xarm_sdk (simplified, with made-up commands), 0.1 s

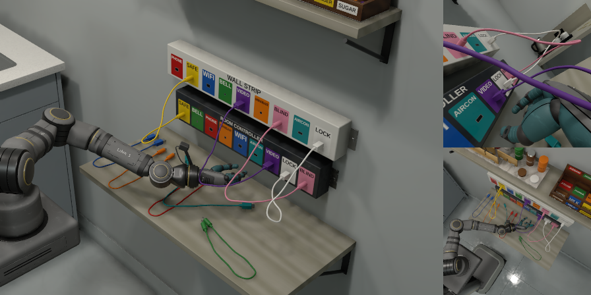R 609 -236 112, 99 -12 -7, -12 -99 0, 14, tips 13 21 105, 13 59 106, 6 36 62. Base. Camera -462 -1205 1139, 60 58 -55, 71 -70 3
arm.set_servo_cartesian([608.8, -236.0, 112.3, -178.5, -86.3, -8.4])
arm.set_gripper_position(150)
arm.move_thumb(12.5, 20.6, 104.8)
arm.move_index(12.9, 58.5, 105.9)
arm.move_middle(5.5, 36.4, 62.4)
base.move(0.0, 0.0, 0.0)

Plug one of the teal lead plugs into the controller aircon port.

arm.set_servo_cartesian([588.8, -232.6, 82.0, -178.8, -77.4, -20.7])
arm.set_gripper_position(146)
arm.move_thumb(12.7, 20.6, 104.8)
arm.move_index(12.8, 58.4, 105.8)
arm.move_middle(5.5, 37.0, 62.0)
base.move(0.2, 0.0, 0.0)
